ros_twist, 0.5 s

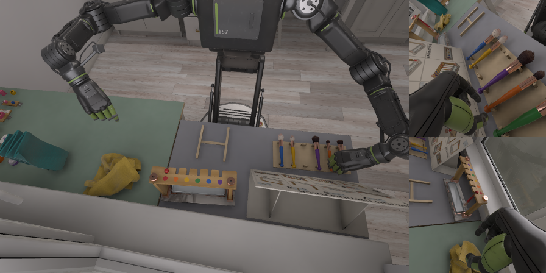R 474 -369 293, 0 0 -100, 62 78 1, 22, tips 15 21 124, 15 72 125, 7 44 74, -10 40 66, -21 39 60. L 435 438 58, 5 1 -100, -7 100 0, 11, tips 15 -28 124, 15 -65 125, 7 -43 74, -10 -40 66, -22 -39 59. Base. Camera 819 71 871, -46 -17 -87, -20 98 -8

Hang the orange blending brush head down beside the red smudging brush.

right_twist: {linear: {x: 0.000, y: 0.000, z: 0.000}, angular: {x: 0.00, y: 0.00, z: 0.00}}
right_gripper: {position: 0.022}
right_thumb: {thumb_x: 0.000, thumb_y: 0.000, thumb_z: 0.000}
right_index: {index_x: 0.000, index_y: 0.000, index_z: 0.000}
right_middle: {middle_x: 0.000, middle_y: 0.000, middle_z: 0.000}
right_ring: {ring_x: 0.000, ring_y: 0.000, ring_z: 0.000}
right_little: {little_x: 0.000, little_y: 0.000, little_z: 0.000}
left_twist: {linear: {x: 0.007, y: -0.006, z: -0.041}, angular: {x: -0.02, y: 0.00, z: 0.00}}
left_gripper: {position: 0.015}
left_thumb: {thumb_x: 0.000, thumb_y: 0.006, thumb_z: 0.000}
left_index: {index_x: 0.001, index_y: -0.007, index_z: -0.002}
left_middle: {middle_x: 0.000, middle_y: 0.000, middle_z: 0.000}
left_ring: {ring_x: 0.000, ring_y: 0.000, ring_z: 0.000}
left_little: {little_x: 0.000, little_y: 0.000, little_z: 0.000}
cmd_vel: {linear: {x: 0.000, y: 0.000}, angular: {z: 0.000}}
